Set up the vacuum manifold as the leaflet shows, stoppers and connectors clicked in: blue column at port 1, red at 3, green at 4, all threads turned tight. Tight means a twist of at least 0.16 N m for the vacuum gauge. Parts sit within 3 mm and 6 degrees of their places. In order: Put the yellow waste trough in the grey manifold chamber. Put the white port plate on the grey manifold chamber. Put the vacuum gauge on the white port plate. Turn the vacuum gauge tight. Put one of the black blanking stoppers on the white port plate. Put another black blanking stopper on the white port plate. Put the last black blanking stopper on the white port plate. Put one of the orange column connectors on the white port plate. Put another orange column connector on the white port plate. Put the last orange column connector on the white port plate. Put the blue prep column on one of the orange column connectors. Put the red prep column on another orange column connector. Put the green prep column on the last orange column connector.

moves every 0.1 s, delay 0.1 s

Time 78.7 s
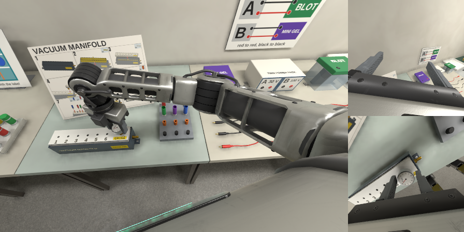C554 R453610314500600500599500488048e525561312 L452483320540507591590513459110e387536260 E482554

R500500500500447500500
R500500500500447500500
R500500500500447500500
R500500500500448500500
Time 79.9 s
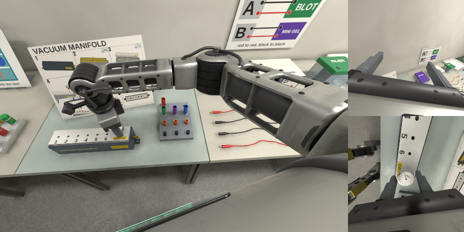C554 R453610314500600500437500578048e525550316 L452483320540507591590513459110e387536260 E482554

R500500500500448500500
R500500500500448500500
R500500500500447500500
R500500500500450500500
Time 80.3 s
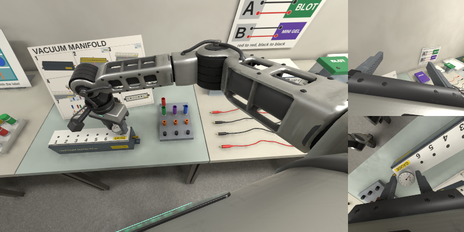C554 R453610314500600500401500511048e525547317 L452483320540507591590513459110e387536260 E482554

R500500500500463500500
R500500500500479500487
R500500500500494500500
R500500500500506500500
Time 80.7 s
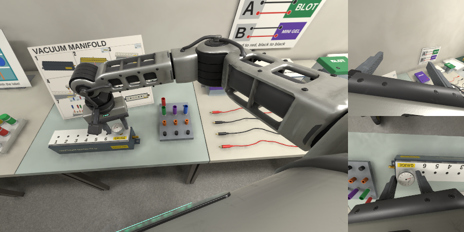C554 R453610314500600500406500465039e524545317 L452483320540507591590513459110e387536260 E482554

R500500500500526500500e500505499
R500500500500544500500
R500500500500552500500
R500500500500554500500
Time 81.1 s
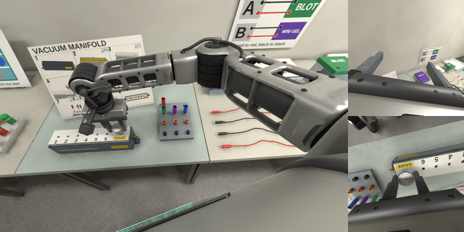C554 R453610314500600500401500510039e525547317 L452482320540507591590513459110e387536260 E482554

R500500500500554500500
R500500500500554500500
R501500500500554500500e502510497
R501500500500554500500
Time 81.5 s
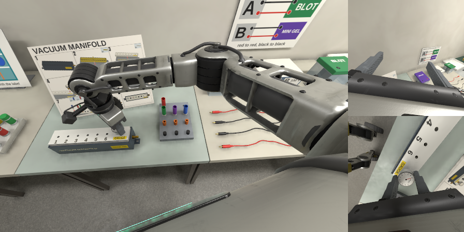C554 R453610314500600500431500572039e524549316 L452482320540507591590513459110e387536260 E482554

R501499500500554500500
R501499500500554501500
R501499500500554501500
R501499500500554500500
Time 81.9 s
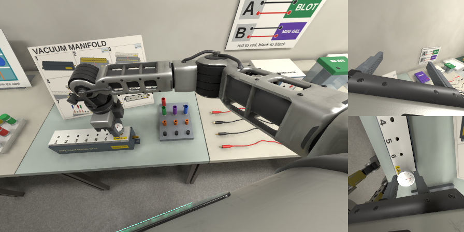C554 R453610314500600500504500600039e525553315 L452483320540507591590513459110e387536260 E482554

R501499500499553500500
R501499500499553500500
R501499500500554500500
R501499499500554500500e499512494
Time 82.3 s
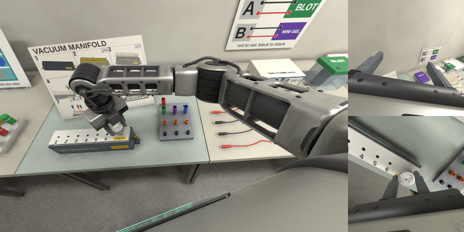C554 R453610314500600500581500558039e525557313 L452483320540507591590513459110e387536260 E482554

R500499499500554500500
R500499499499554500500
R500499500499554501500
R500499499500553501500
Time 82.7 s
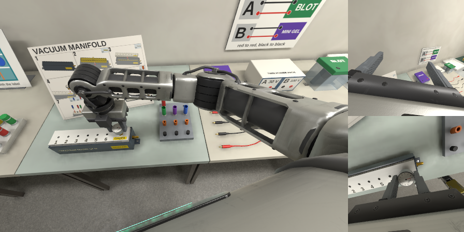C554 R453610314500600500598500481039e524562311 L452483320540507591590513459110e387536260 E482554

R500499500500553500500
R500499500500554500500
R500499500500555501500
R500499500500551501500
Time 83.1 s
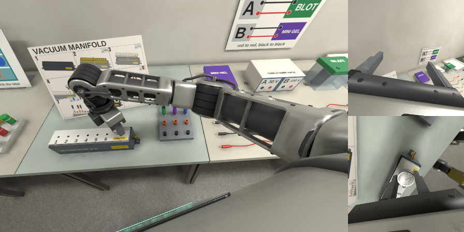C554 R453610314500600500564500423039e524565308 L452483320540507591590513459110e387536260 E482554

R500499500500533500500
R500500500500513500500
hold
hold
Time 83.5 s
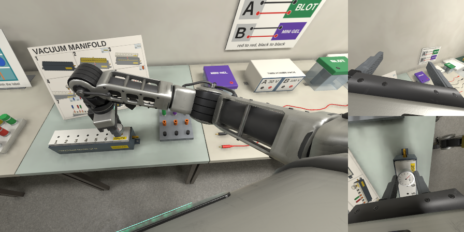C554 R453610314500600500521500402039e523568306 L452483320540507591590513459110e387536260 E482554

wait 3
R500501500
hold
hold
R500501500500501500511
hold
hold
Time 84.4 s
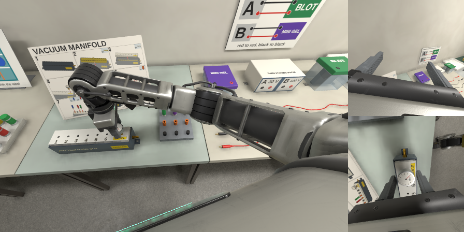C554 R453610314500600500520500402050e523568306 L452483320540507591590513459110e387536260 E482554

hold
hold
hold
R500485500
R502471502
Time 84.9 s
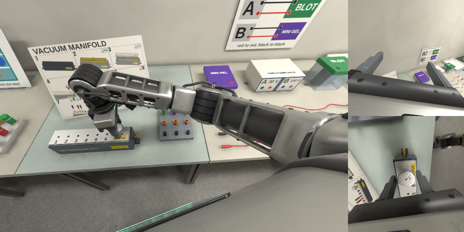C554 R453610314500600500520500402050e523568306 L452483320540507591590513459110e387536260 E482554

R509470512500498499500e503490508
R519477524500496498500
R527481533501492497500
R532483538502488496500e525476523 L501502500
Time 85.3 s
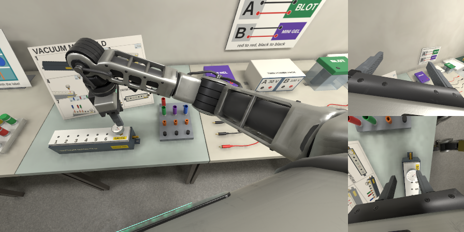C554 R460597323502600501526500404050e527562312 L452483320540507591590513459110e387536260 E482554

R537486539502486495500e532468526 L504510501499500500500
R541488536502485494500e536465524 L508522504498501501500
R545491531502484494500e540465520 L513537507496502502500
R548493527503483494500e542468515 L516547507493502502496
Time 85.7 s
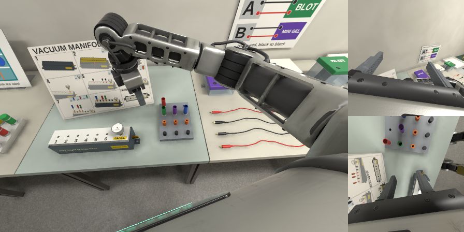C554 R478591338510599505547500412050e543547322 L456492321541511590590513458110e388541259 E482554

R549495523504483495500e543477509 L519552507491504503500
R548497519504482495500e542488503 L520554507490506504489
R547499517504482495500 L519554507490507505500
R546500516504483495500 L519554506490508505491
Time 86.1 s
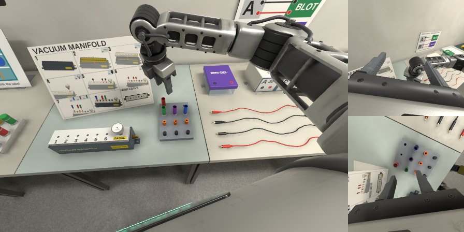C554 R499590347514598515569501428050e561541324 L464515324547525585585511449097e390551258 E482554

R545501516505483495500 L519555506489509505500
R544501516505482495500 L519555505488510506490
R543502516505482496500 L518555504488509507500
R543503517505482497500 L518555503489507507487
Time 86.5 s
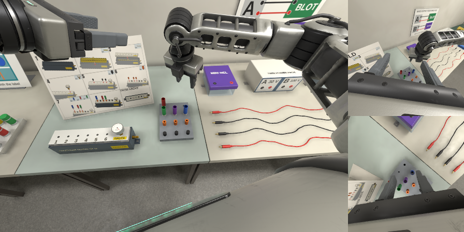C554 R516590353516596524584500446050e575539322 L471536326554541573578509438078e392557257 E482554

R544505518505482497500 L517555501489505508500
R545506519506483498500 L515555500488503508485
R546507520506483498500 L514555499488500508500
R547508521505483498500 L513556497489498508487
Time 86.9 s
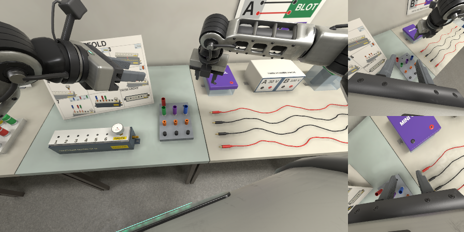C554 R538593362510592537596500473050e597538311 L479564327552561560573506431050e398564259 E482554

R547508521505484499500 L513555496489497507500
R544508520505486499500 L513555495489496507490
R535507515504491499500 L513555495490495507500
R523505510502495500500 L512555495490495507500
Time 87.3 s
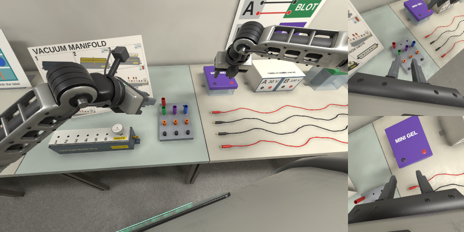C554 R555596370504590544600500492050e608537302 L484585325543573553575503434027e403570260 E482554

R511503505501497500500 L512554494490496506500
L513553494491498505500
R500500500 L513552494492499504500
L512549495493499504500
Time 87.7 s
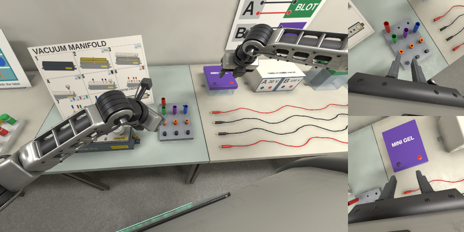C554 R560597371502589545600500496050e611537298 L491611322533584542578501438027e413579260 E482554

L510538496495500503500
L507525497
L502512499499500501500
hold
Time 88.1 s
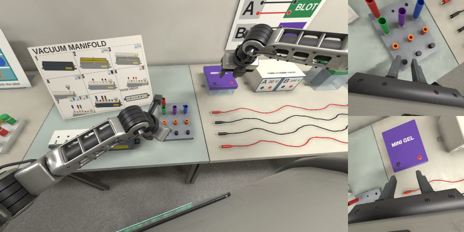C554 R559597371502589546600500495050e611537298 L494624321530587538578500438027e418582260 E482554

L500500500
hold
L500501500
L500505500
L499510500500500500496
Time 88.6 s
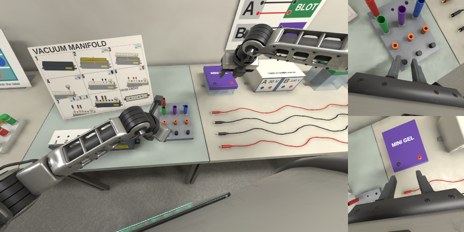C554 R559597371502589546600500495050e611537298 L494625321530588538578500438027e418582260 E482554

L499512500
L499511500
L500506500
hold
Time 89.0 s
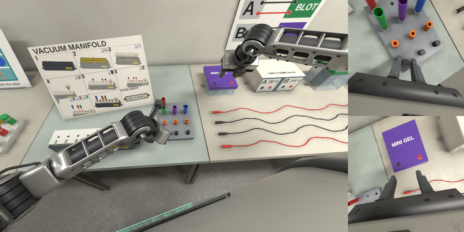C554 R559597371502589545600500495050e611537298 L493629321530588538578500438023e418583258 E482554

hold
L500500500500500500477
hold
hold
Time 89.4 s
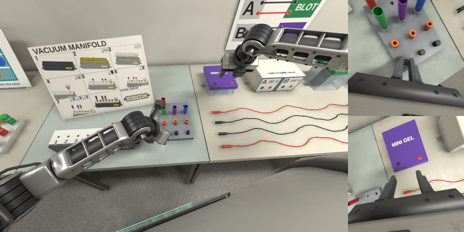C554 R559597371502589545600500495050e611537298 L493629321530588538578500438013e418583258 E482554

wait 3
L500489500
L498478501
L486474507500497500500
L474475512500494500500
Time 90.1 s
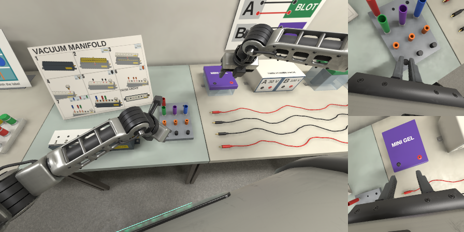C554 R559597371502589545600500495050e611537298 L492623322530587538579500438013e417582259 E482554

L465473515500490500500
L461472515500487500500
L458472512500485500500
L456474509500483500500
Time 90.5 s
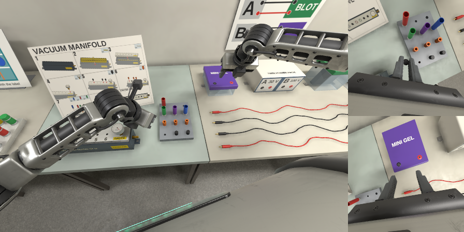C554 R559597371502589545600500495050e611537298 L474609328522587543589500454013e408576259 E482554

L456475505500482500500
L456477501500482500500
L454482497500482501500
L453487494500482501500
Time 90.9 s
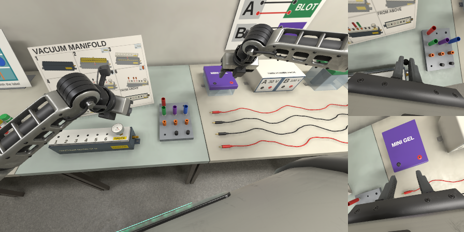C554 R559597371502589545600500495050e611537298 L455599329510587548598500480013e400572255 E482554

L451494490500483500500
L450500487499483500500
L450506484499483500500
L452511482500484500500
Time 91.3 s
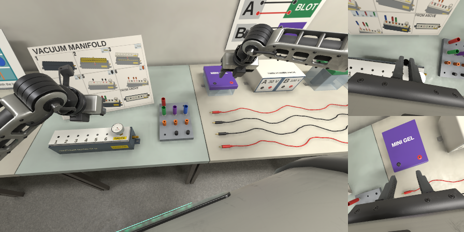C554 R559597371502589545600500495050e611537298 L436598325499588548600500503013e393569247 E482554

L453515481500485501500
L454516481500486501500
L457517481500488500500
L461517483500490500500
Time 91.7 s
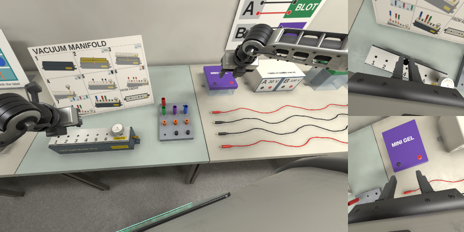C554 R559597371502589545600500495050e611537298 L413606316487588547596500527013e384566228 E482554

L473515488500493500500e492490481
L485512493
L493507497
hold
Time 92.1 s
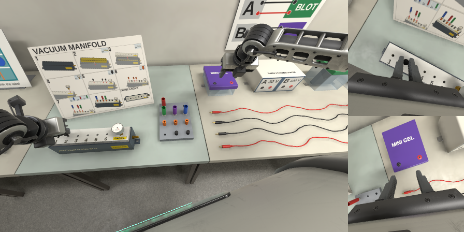C554 R559597371502589545600500495050e611537298 L405611312484588546595500533013e382563222 E482554

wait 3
L500501501
L500503501
L500504500
L500504500
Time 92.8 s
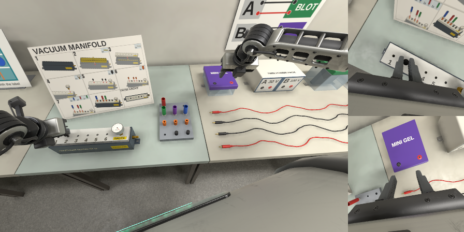C554 R559597371502589545600500495050e611537298 L405612312484588546595500533013e382563222 E482554

L500504500
L500503500
hold
hold
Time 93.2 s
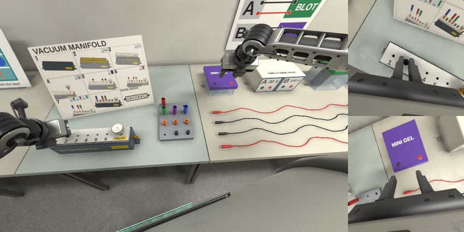C554 R559597371502589545600500495050e611537298 L405613312484588546595500533013e382563222 E482554

L500505500
L500510501
L499511502
L499513502
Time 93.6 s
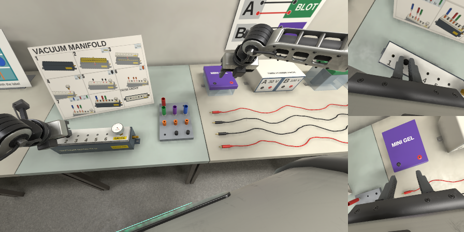C554 R559597371502589546600500495050e611537298 L405614313484587546595500533013e382564222 E482554

hold
hold
L500508501
L500503499
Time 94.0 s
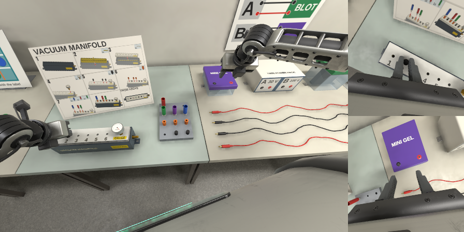C554 R559597372502589546600500495050e610537299 L404614313484587547595500533013e382564223 E482554

L500500499
L500498499
hold
L500498500
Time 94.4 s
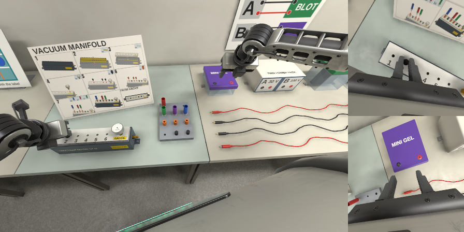C554 R559597371502589545600500495050e611536298 L405614312484588546595500533013e382564222 E482554

hold
hold
L500499500
L500498500
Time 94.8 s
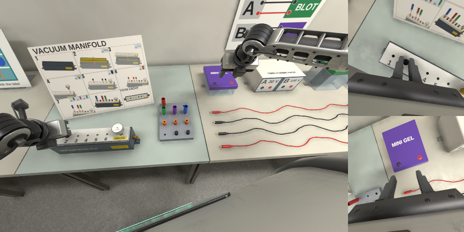C554 R559597371502589546600500495050e611537298 L405613312484588546595500533013e382564222 E482554

hold
hold
hold
L500505501
L500510502
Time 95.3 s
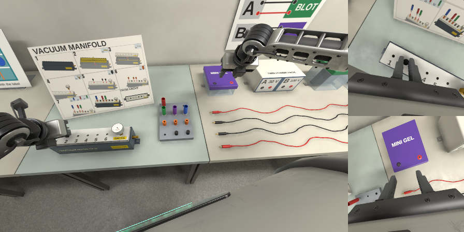C554 R559597371502589546600500495050e611537298 L405613312484588546595500533013e382564222 E482554

L500513502
L499515502
L499516502
L499515502
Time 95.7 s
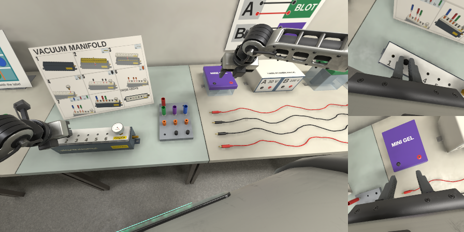C554 R559597372502589546600500495050e610537299 L404614313483587547595500533013e382565223 E482554

L500508501
L500502499
L500498499
L501496499
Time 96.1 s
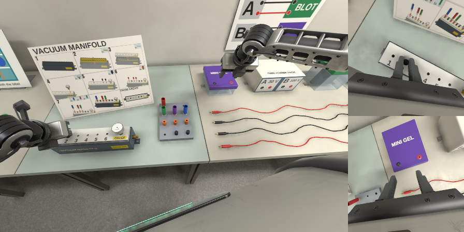C554 R559597371502589545600500495050e611537298 L405614312484587546595500533013e382564222 E482554

hold
L500497500
L500498500
hold
hold
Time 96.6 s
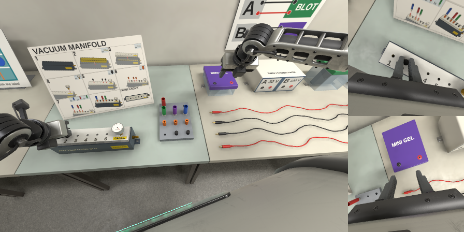C554 R559597371502589545600500495050e611536298 L405614312484588546595501533013e382564222 E482554

L500500500
L500501500
hold
L501501500500499500510
L501500500500499500509
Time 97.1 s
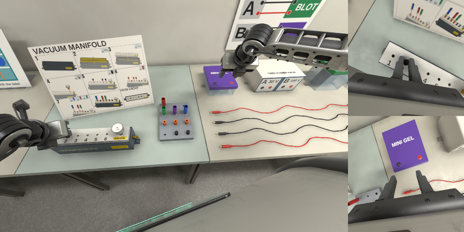C554 R559597371502589545600500495050e611536298 L405614312484587546594500533013e383564222 E482554

hold
hold
hold
hold
L500486499
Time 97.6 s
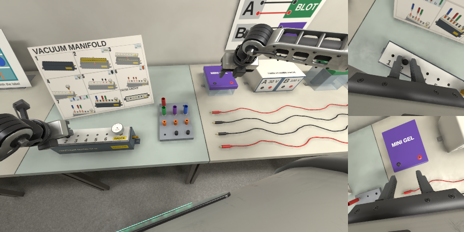C554 R559597371502589545600500495050e611537298 L405614312483587546594500533022e383564222 E482554

L503473500500501500500
L517474505500504500500
L535483509500506500500
L547487511500510500500
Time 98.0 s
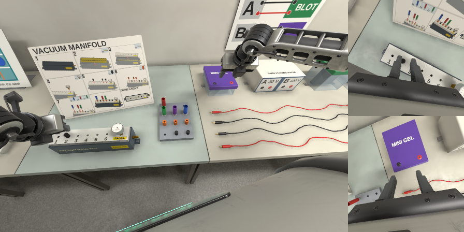C554 R559597371502589546600500495050e611537298 L408606313485587546595500531022e382563224 E482554

L551487512500514500500
L553487512500516500500
L554488512500517500500
L554490511500518500500
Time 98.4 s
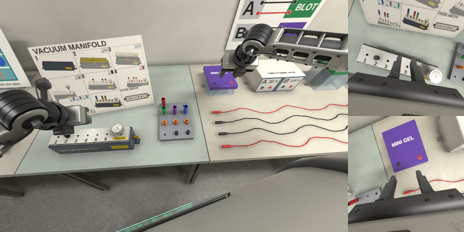C554 R559597371502589545600500495050e611537298 L429600318494587548599500513022e388568237 E482554

L553493509500519500503
L552497507500519499500
L552502505500519499500
L552509503500519500500
